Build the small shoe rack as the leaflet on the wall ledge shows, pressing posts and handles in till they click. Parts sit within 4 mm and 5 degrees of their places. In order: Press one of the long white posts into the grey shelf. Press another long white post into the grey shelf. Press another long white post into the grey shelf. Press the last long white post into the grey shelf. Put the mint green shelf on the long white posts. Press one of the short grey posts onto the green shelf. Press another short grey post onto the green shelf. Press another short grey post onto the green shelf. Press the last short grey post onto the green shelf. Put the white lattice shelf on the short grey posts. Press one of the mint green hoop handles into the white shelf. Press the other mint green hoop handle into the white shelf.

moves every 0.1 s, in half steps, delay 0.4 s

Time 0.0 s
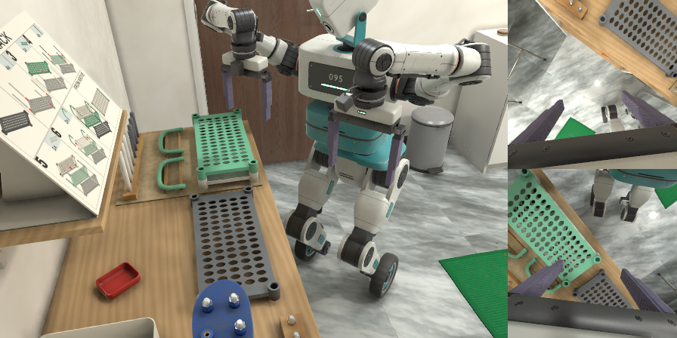C534 R490638532500600500578500438128e467583602 L554636445500600500421500562128e619588478

hold
R500496500 L500496500
R500484500e500484500 L500484500e500484500
R500468500e500466500 L500466500e500466500
R500454500e500456500 L500454500e499456501
R500450500e501456499 L500450500e499456501
R500454500e501458499 L500454500e499458501
R500458500e500460500 L500458500e499460501
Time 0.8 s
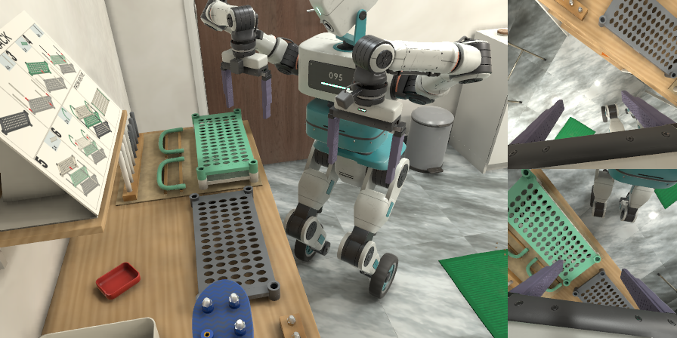C534 R490636532500600500578500438128e467582602 L554635445500600500421500562128e618586478

R500460500e500460500 L500460500e500460500
R500460500e500458500 L500460500e500460500
R500462500e500460500 L500462500e501460499
R500468500e497462500 L500470500e503462497
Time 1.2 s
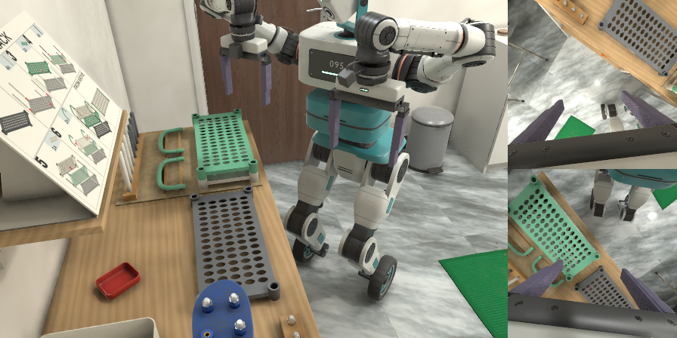C534 R490625532500600500578500438128e468572602 L554623445500600500421500562128e618576479

R500480500e497472500 L500482500e504472496
hold
hold
hold
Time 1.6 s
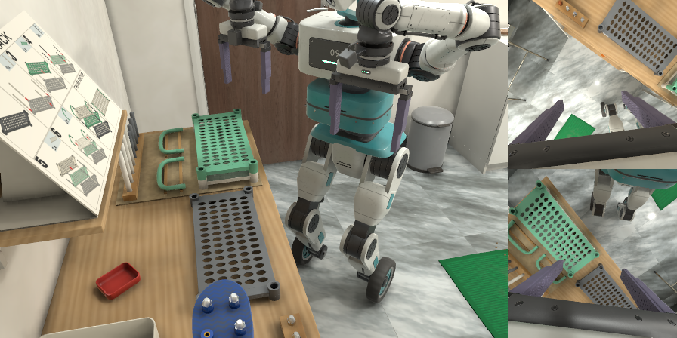C534 R490617532500600500578500438128e468563602 L554615445500600500421500562128e618567479

hold
hold
B500500505
B500500516
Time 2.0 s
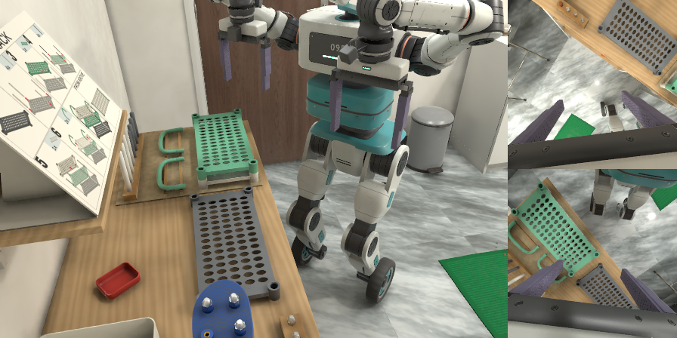C534 R490615532500600500578500438128e467560602 L554613445500600500421500562128e619564478

B500500528
L504500499 B500500540
R501500499 B500500550
B500500558
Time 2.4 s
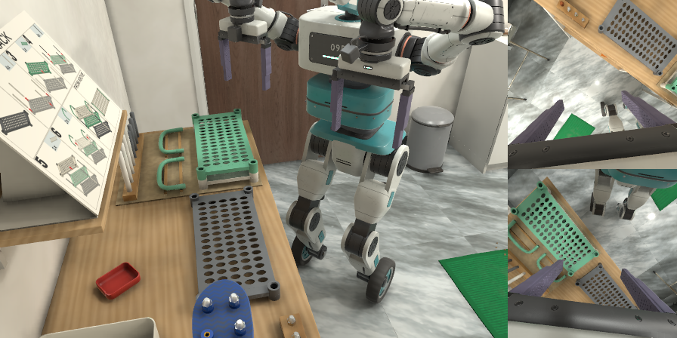C534 R490614531500600500579500439128e467560602 L555613445500600500421500561128e619564479

R501500499 B500500565
R501500499 B500500571
L503500500 B500500575
B500500576
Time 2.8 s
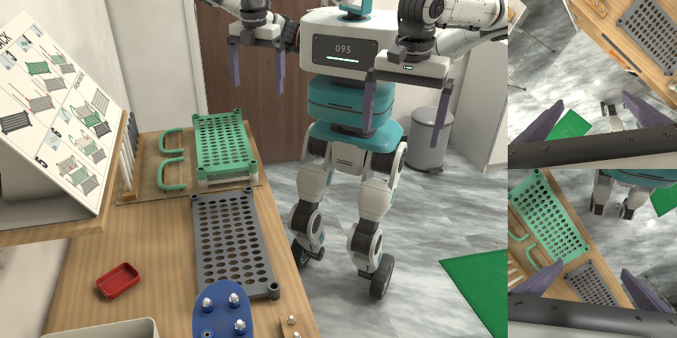C534 R499614519500600500587500450128e467560588 L575613442500600500413500550128e632564484

B500500575
B500500572
B500500568
B500500561
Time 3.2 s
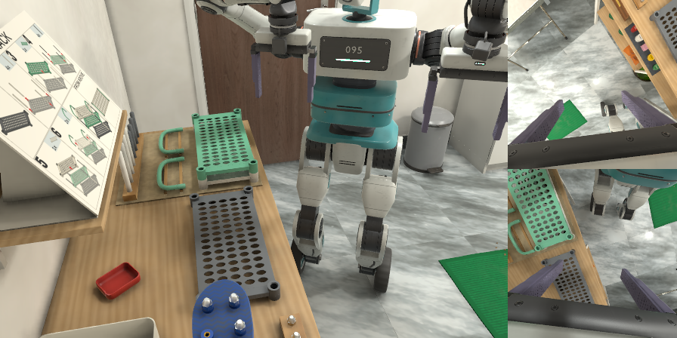C534 R518615502500600500595500470128e470560563 L609613444500600500404500530128e654564497

B500500553
L497498500 B500500544
B500500534
B500500522
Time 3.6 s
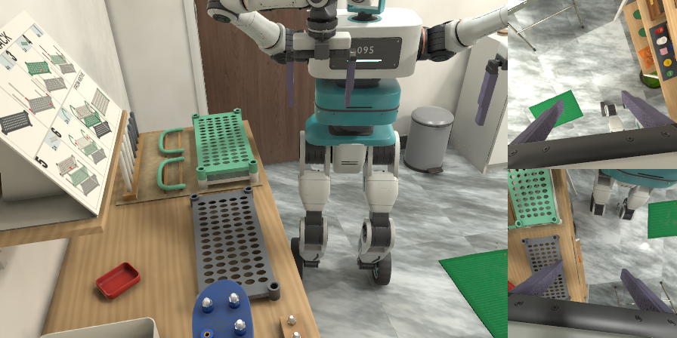C534 R539614490500600500600500492128e479560538 L640613454500600500400500508128e674564515

R497500500 L499500499 B500500510
R496500501 L496500499 B504500501
B513500499
B524500499
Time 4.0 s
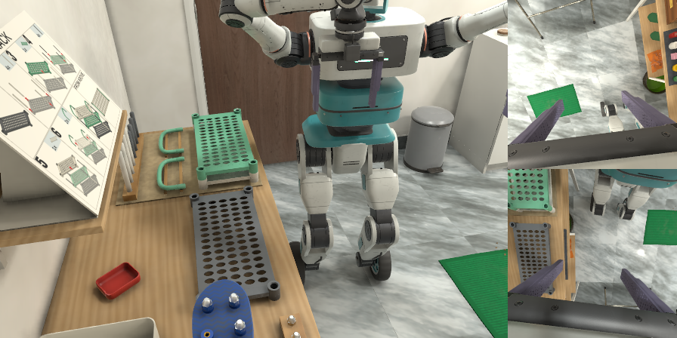C534 R552614485500600500600500504128e488560524 L656612462500600500400500496128e683564528

L503504494 B535500500
B544500500
B551500500
B557500500
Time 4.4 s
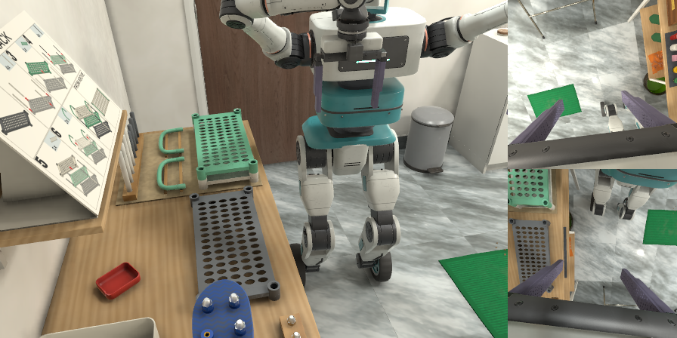C534 R552614482500600500600500505128e488560521 L657612459500600500400500495128e684564528

B562500500
B565500500
B565500500
B564500500
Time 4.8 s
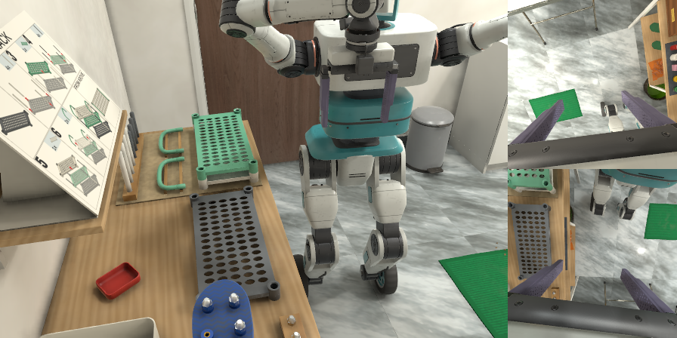C534 R553614462500600500600500505128e489560503 L658612438500600500400500495128e685564509

B562500499
B557500499
B551500500
B544500500
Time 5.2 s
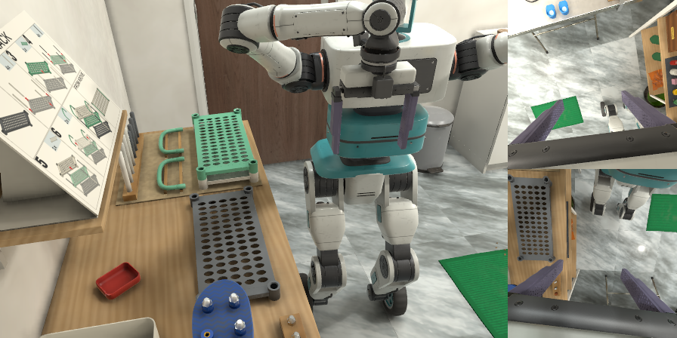C534 R554615432500600500600500505128e491560474 L660613409500600500400500495128e686564481

B535500500
B525500500
R500498503 B515500500
B505500499
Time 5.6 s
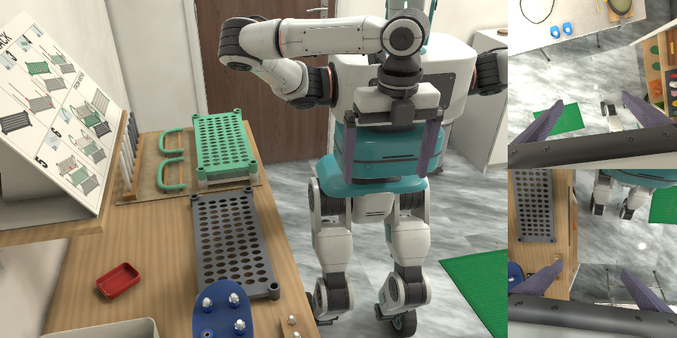C534 R555615408500600500600500505128e492560449 L661613384500600500400500495128e687564455

B500500495
B499500487
B500500478
L497500497 B500500470
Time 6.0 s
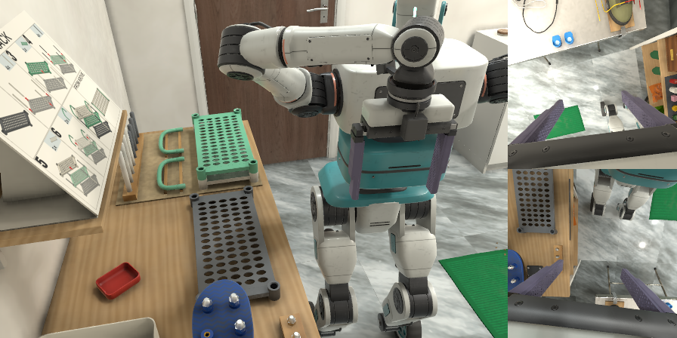C534 R556615398500600500600500505128e493560436 L661613374500600500400500495128e688564443

B500500463
R499500501 B501500456
B501500449
L499502499 B500500443
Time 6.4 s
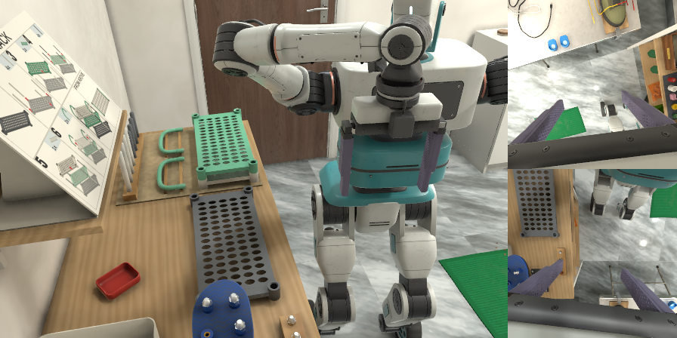C534 R551614400500600500600500500128e490560440 L655613372500600500400500500128e686564439

R499500501 L497500500 B500500437
B500500432
B500500428
B500500425
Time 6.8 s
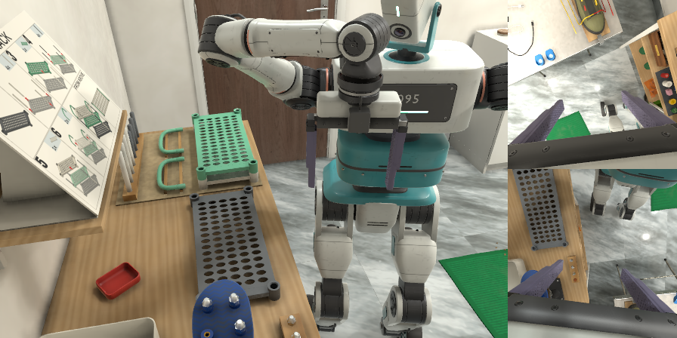C534 R538614405500600500599500488128e482560454 L638612364500600500401500512128e676564426

L500500500 B500500422
B500500420
R499500501 B500500419
B500500419
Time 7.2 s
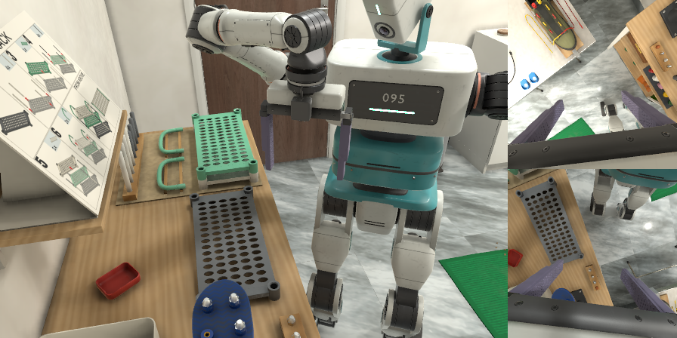C534 R519615418500600500595500467128e474560477 L608612357500600500405500532128e658564410

B500500420
B500500421
B500500424
B500500427
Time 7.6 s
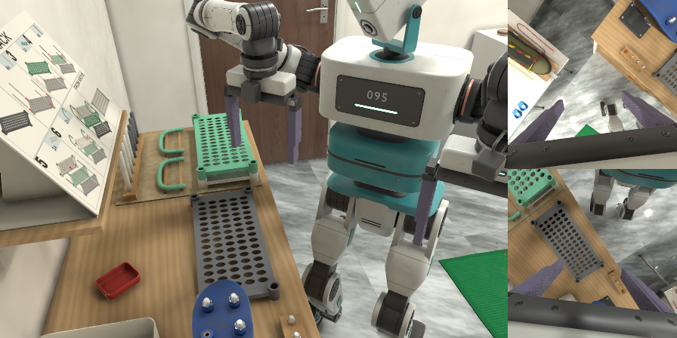C534 R498615440500600500582500443128e471560505 L566613357500600500418500557128e632564395

B500500431
B500500435
B500500441
B500500447
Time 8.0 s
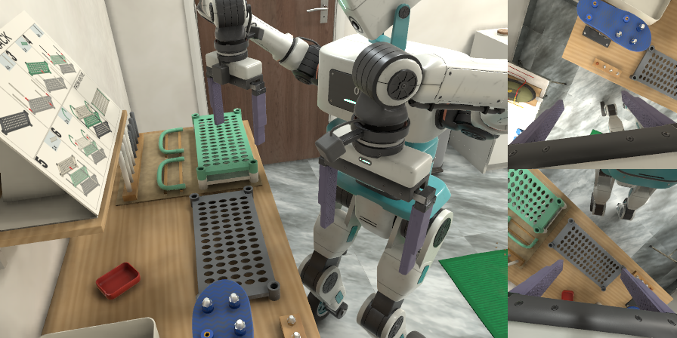C534 R485615463500600500566500425128e474560534 L531613366500600500434500575128e604564387

R500500497 B500500453
L501500499 B500500460
B500500468
L501500499 B500500476
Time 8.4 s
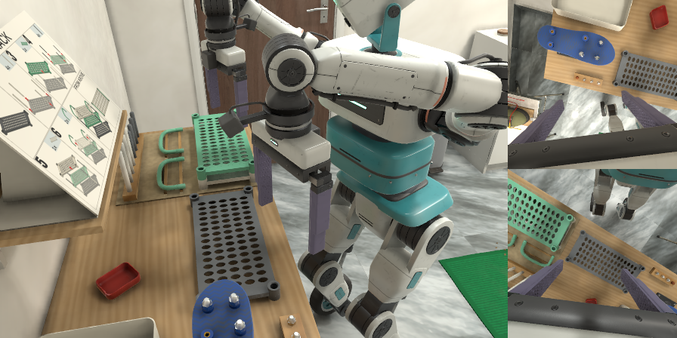C534 R479615484500600500550500413128e483560556 L506613380500600500450500587128e581564386

L501500499 B500500484
R500500497 L503500497 B500500492
hold
R501498499
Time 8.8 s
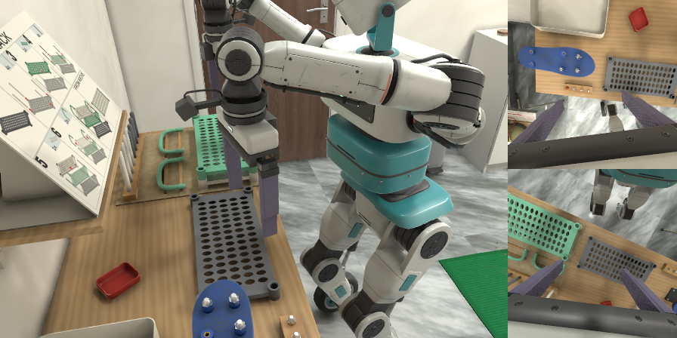C534 R477615496500600500540500408128e490560568 L492613390500600500460500592128e566564388

hold
hold
R499500501500502500460 L504500499
R489506508499518496460 L526500483
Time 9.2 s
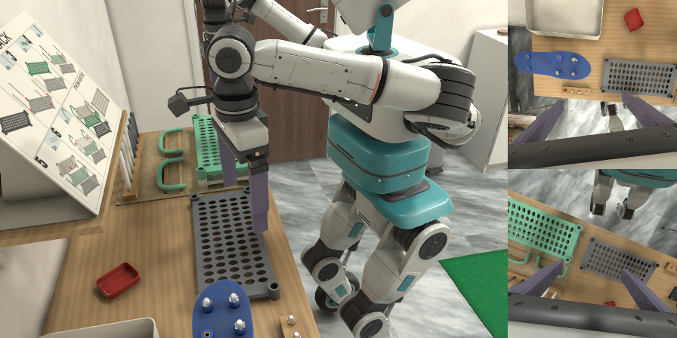C534 R477614498500600500538500407128e492560571 L490613391500600500462500593128e563564388

R474512517494536491460 L550500465
R463516525493550487460 L573500452
R454518530493562487460 L590500444
R453520532495566486460e501518533 L594500439
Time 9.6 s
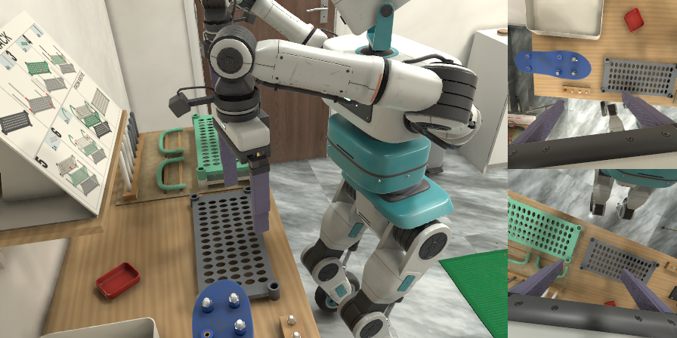C534 R477614499500600500536500407128e492560571 L491613391500600500462500593128e563564388

R453520532493566484460e501516533 L591500442e581520469
R450520529492566486472e501518533 L576500452
R449522530492564486500e501520533 L554500467
R449520530492564486500 L527500482
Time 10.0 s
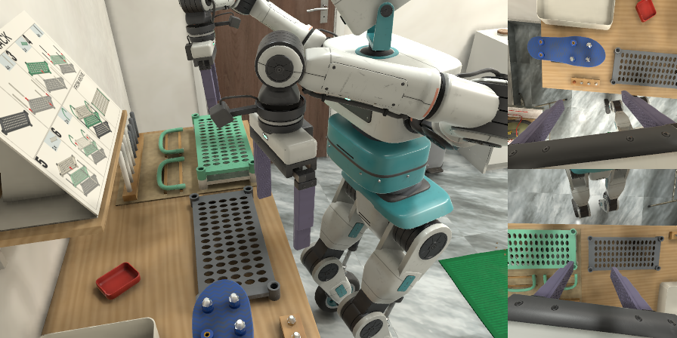C534 R468618504509599493494493400071e491564576 L508613380499600500462500593128e578567379

R449520530492566486500 L507500493
R447524532493566487500
R449524530493566487500
R449524530493564484500e505516523
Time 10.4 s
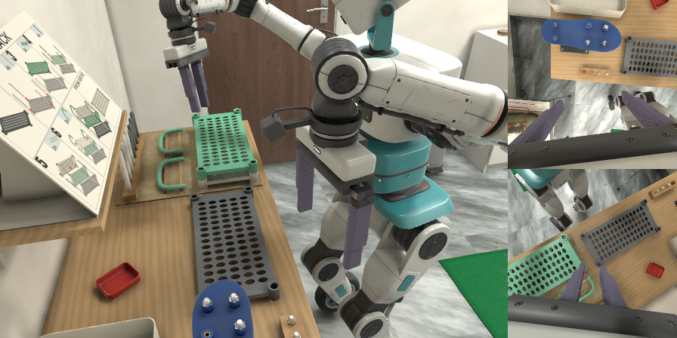C534 R457623511514597481446491416032e491568583 L523613370499600500462500593128e593571374

R446524530492564486500e508514523
R441524532489566497500
R439526532487566507500
R439528532486566511500e525538557 L501498501
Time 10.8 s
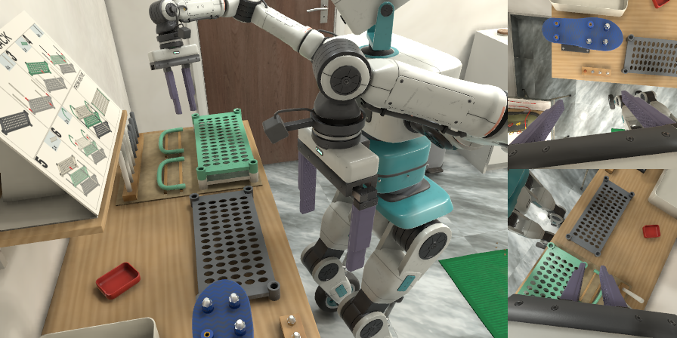C534 R446628518512594469411496454032e491574590 L523613370500600500462500593128e594572374

R437528533486564511500
R436530534484564510500
R436530537484566510500e523534539
R437530539486566511500e516538531
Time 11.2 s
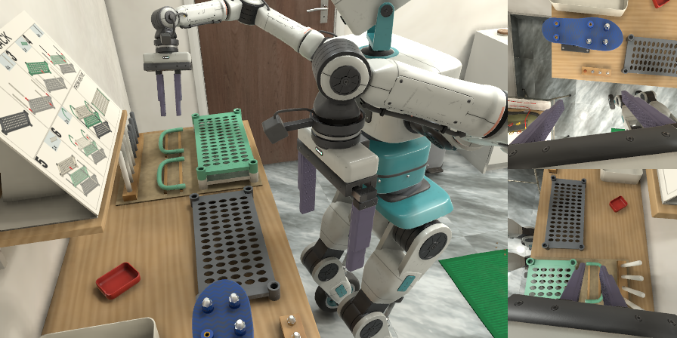C534 R432634525495590458400495503032e494578598 L523613370500600500462500593128e593572374

R436532540486566511500e510536521
R437532541486566511500e507522513
R438532543484566510500e499520504
R440530544483566511500
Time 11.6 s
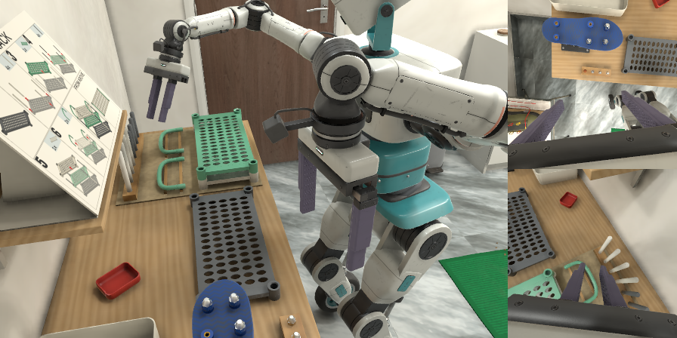C534 R418640533466584457415492551032e499586608 L523613370500600500462500593128e593572374

R443532544486564511500
R454524533489552508500
R467516523491538506500
R483508514496522504500
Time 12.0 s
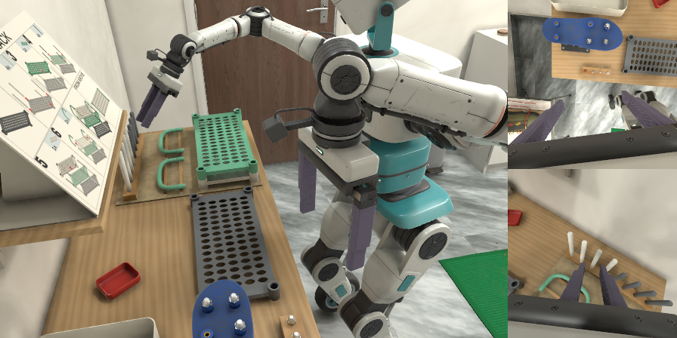C534 R404648542442576472450495587032e500592611 L523612370500600500462500593128e593572374

hold
hold
hold
R482518498
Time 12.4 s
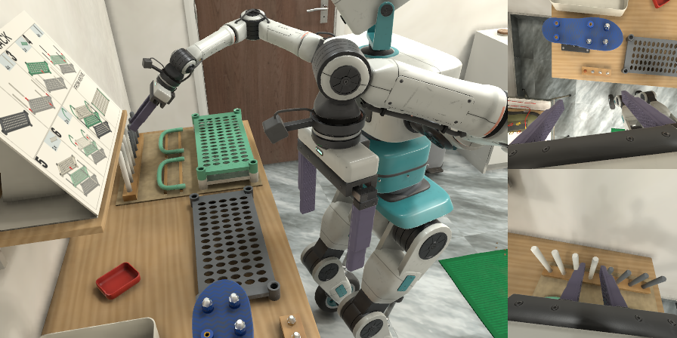C534 R396653548431571488483500599032e497593608 L523613370500600500462500593128e594572374

R463536497
R455546494
R458542494
R465534495e477502467
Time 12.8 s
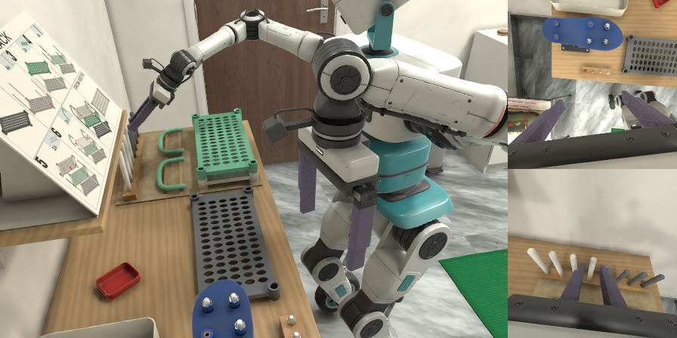C534 R395653549430571489485500599032e496593607 L523613370500600500462500593128e594572374

R475526497e482504476
R486512497e492504489
hold
hold
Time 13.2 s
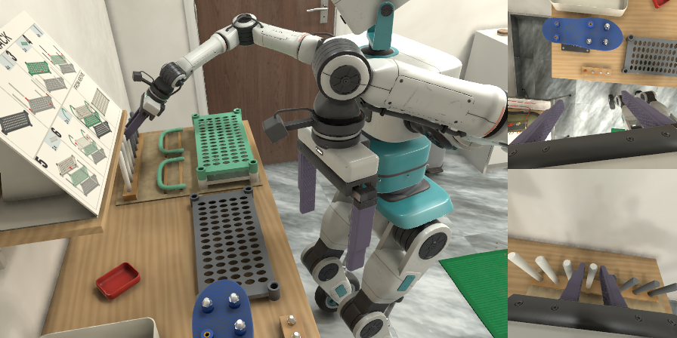C534 R386661547430571489485500599032e490595600 L523613370500600500462500593128e594572374

R500500500500500500468
hold
R500500500
hold
hold
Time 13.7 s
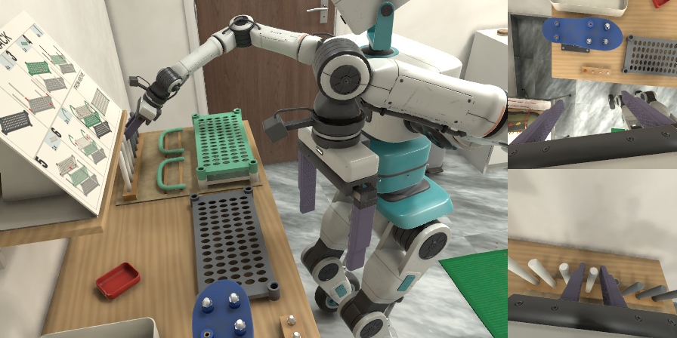C534 R383665547430571489484500599032e488595597 L523613370500600500462500593128e594572374

hold
hold
hold
R501470501
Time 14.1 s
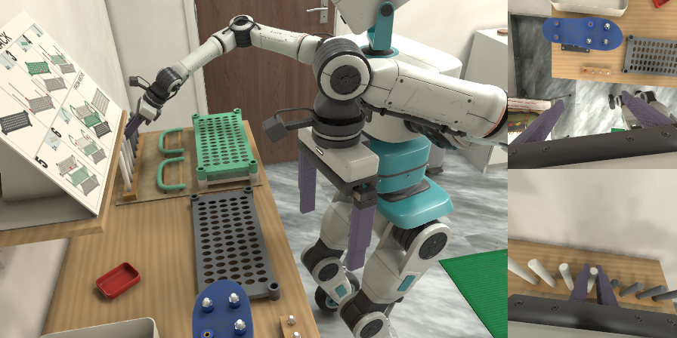C534 R383665547430571489484500599015e488595597 L523613370500600500462500593128e594572374

R504438499
R520424492500496500500
R543428487501490499500
R577444476500482500500
R607464464500476500500e550500557
R614474451500474500500e546502547
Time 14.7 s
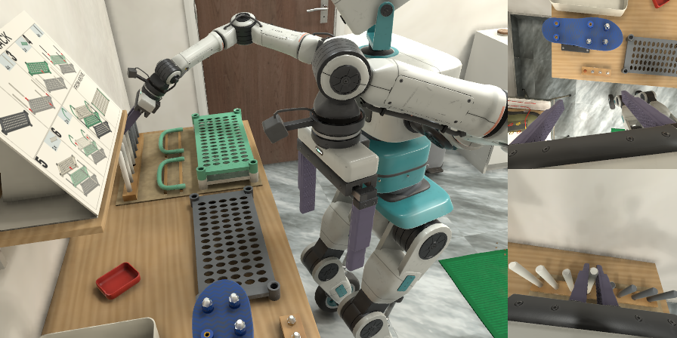C534 R383658547430571489484500599015e489594598 L523613370500600500462500593128e593572374

R613480438500472497500
R606486423500472497500
R596492410500470497500
R587498400499470499500e488484484
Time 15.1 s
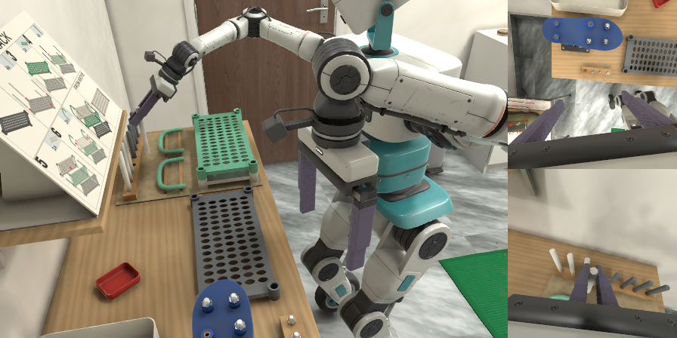C534 R402645540432570479470500595015e498592608 L523612370500600500462500593128e593572374

R578502391499470499500e476478473
R573504388500472500500e467474460
R571506387500474500500e460472447
R571506387499472499500e460472441
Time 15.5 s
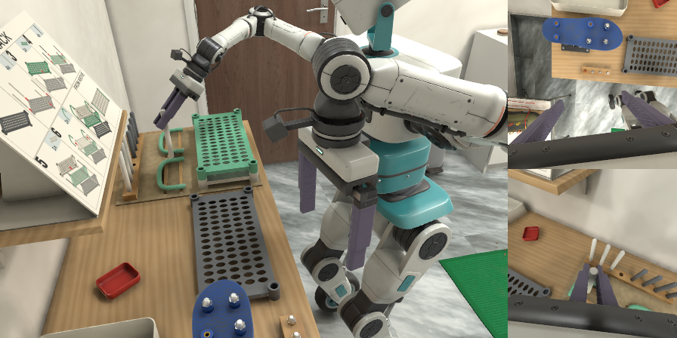C534 R425642523439571465450500587015e502592613 L523612370500600500462500593128e593572374

R570506388499472499500e460474436
R568504389500472500500e462476429
R570504388500474500500e462480420
R570504388499474499500e466482416
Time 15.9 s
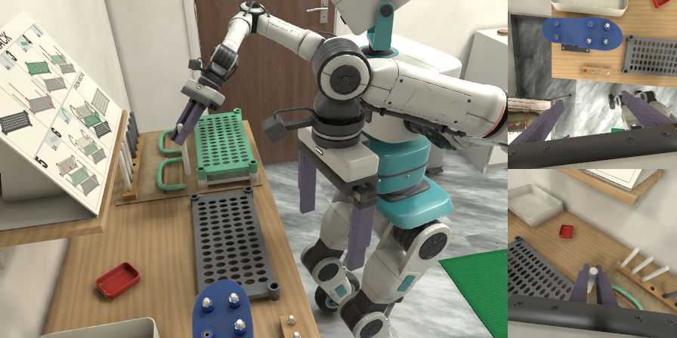C534 R439642501446571455436499576015e495586604 L523613370500600500462500593128e593572374

R571504389499472499500e472484413
R571504389499472499500e476490409
R570504391499474501500e480494405
R570504391499474501500e486496405
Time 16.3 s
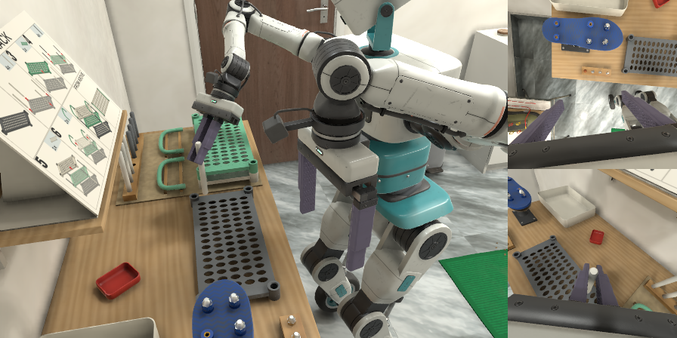C534 R455644476456571445421499562015e487581587 L523613370500600500462500593128e593572374

R571502389497472500500e493498404
R571504392499472499500e500502402
R571504392500474500500e504508404
R570506394500474500500e510514404
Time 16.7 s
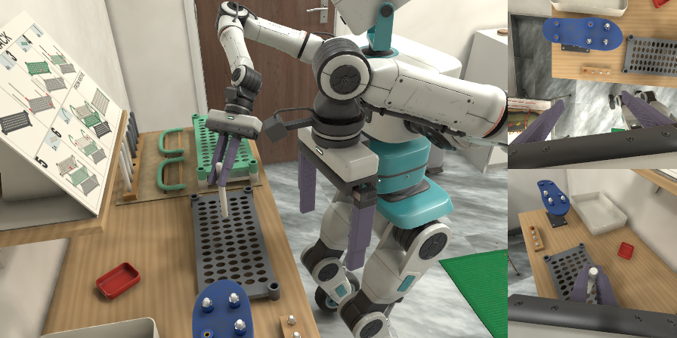C534 R470645452469571437410500544015e481578566 L523613370500600500462500593128e593572374

R565508398499474501500e516516407
R552518416497482500500e515520424
R538526436497490500500
R528536454
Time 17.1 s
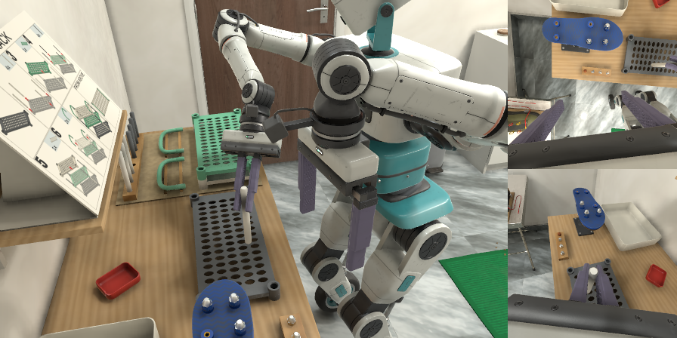C534 R489646425484571432403500522015e481578544 L523613370500600500462500593128e593572374

R519538468
R509524483500500500500
R501508496
hold
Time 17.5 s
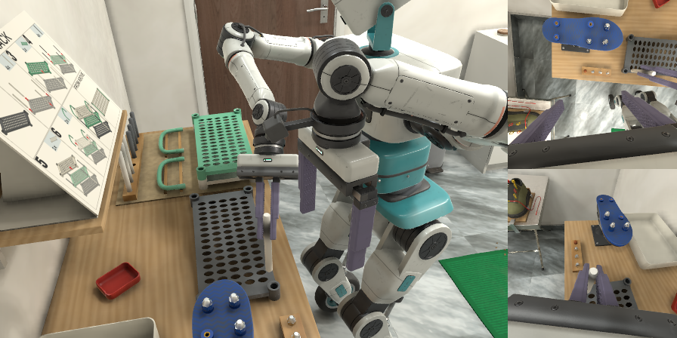C534 R500651407493571430401500510015e485583526 L523613370500600500462500593128e593572374

hold
R497510500
R497520500
R499526501
R499528501
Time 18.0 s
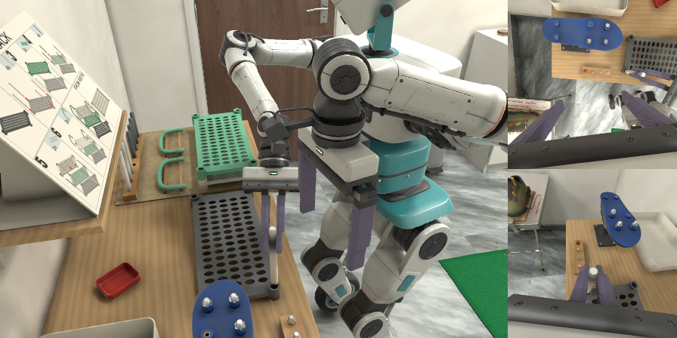C534 R502655404493571430401500510015e486586521 L523613370500600500462500593128e593572374

R500528500
R500524500
R501526501
R500530500e502510493
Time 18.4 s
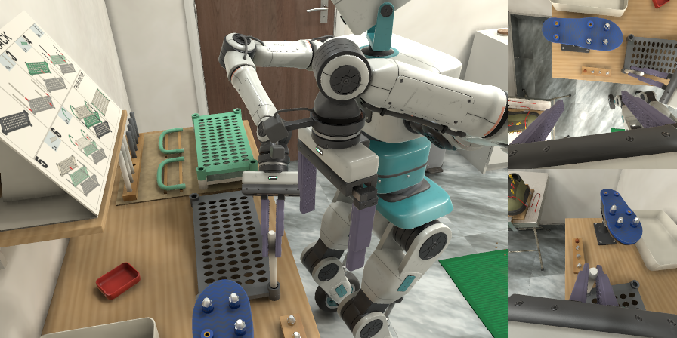C534 R501658404493571430401500510015e486589520 L523613370500600500462500593128e593572374

R499530501
hold
hold
hold
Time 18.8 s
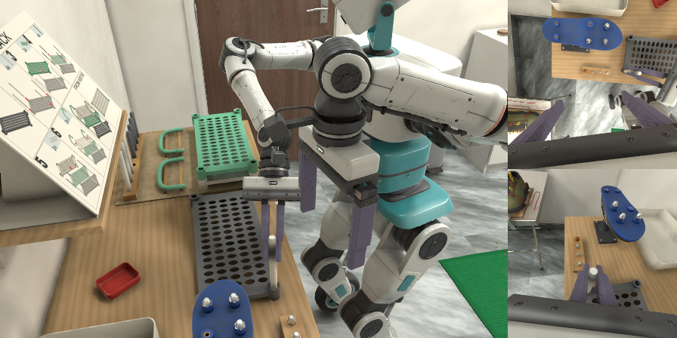C534 R501661404493570429401500510015e485591520 L523612371500600500462500593128e593572374

R500516500
R500504500501500499521
R500500500
hold
hold
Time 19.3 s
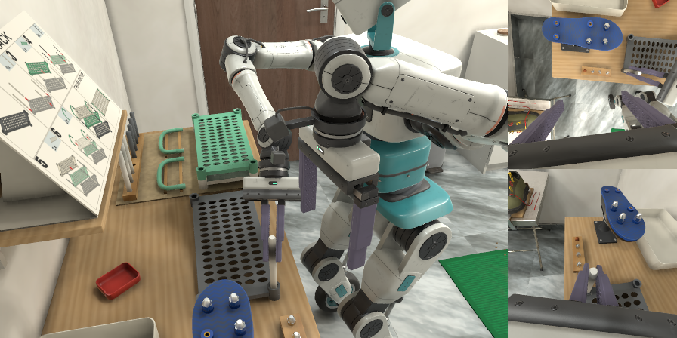C534 R501661404493570429401500510015e486590520 L524612370500600500462500593128e594572374

hold
hold
hold
hold
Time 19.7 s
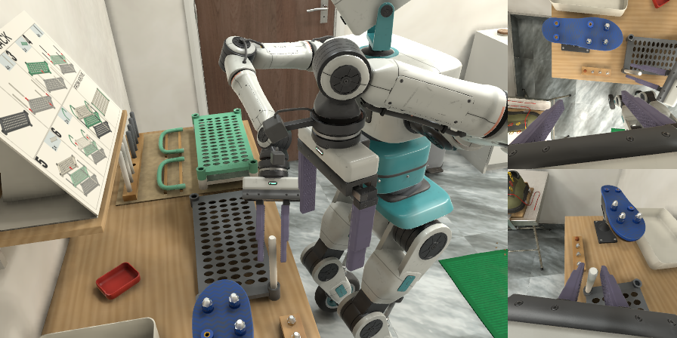C534 R501661404493571430401500510036e485590520 L523612370500600500462500593128e593572374

R502484523
R505466551
R503452572e485456565
R496450585500502500500e486454578
R474464594501512501500e486466589
R449480600501522499500e487482593
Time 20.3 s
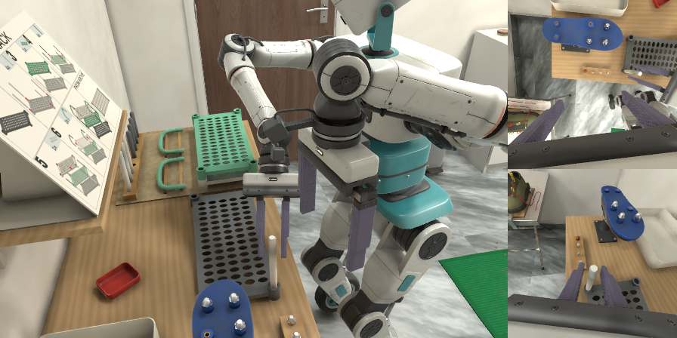C534 R502659407493571430401500510036e485589522 L523613370500600500462500593128e593572374

R430494601501526499500e489494595
R423502599500528500500e493500593
R423506599500530500500e498506590
R421506599503530500500e504508591
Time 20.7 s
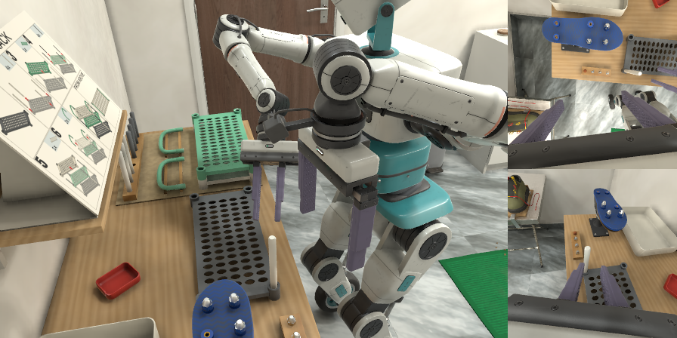C534 R498650427488570430401500516036e481580539 L523613370500600500462500593128e593572374

R421506599503530500500e510510588
R422506598500530500500e515510588
R423506599500528500500e521512585
R423504599503528500500e524512580
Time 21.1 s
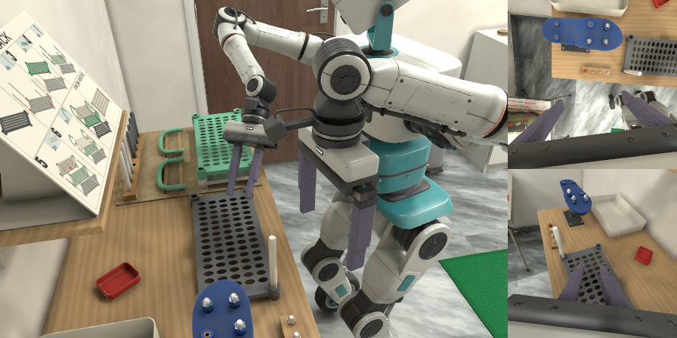C534 R481650449474570434407500537036e479580560 L523613370500600500462500593128e594572374

R422504601503530500500e527516574
R423506599500530500500e531516573
R422506598500530500500
R419504598501530501496
